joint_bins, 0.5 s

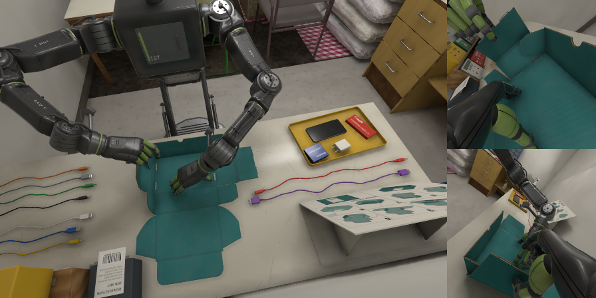R joints 110 47 -120 96 -31 44 113, 473 -113 136, 2 20 -98, 8 98 20, 41, tips 9 10 119, 15 88 122, 6 43 74, -9 40 66, -21 39 59. L joints 68 23 -73 71 98 -62 -52, 531 11 13, 3 -6 -100, -2 100 -6, 96, tips 14 18 118, 21 -105 125, 4 -107 125, -13 -107 122, -28 -104 102. Torso joints 352. Base. Camera 870 105 755, -52 5 -85, 17 98 -5

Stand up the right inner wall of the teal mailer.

141 147 128 123 123 157 126 151 134 118 132 128 134 131 128 128 128 128 128 128 128 128 128 128 128 128 128 128 128 128 251 128 128 128 128 128 128 128 128 128 128 128 128 128 128 128 128 128 128 128
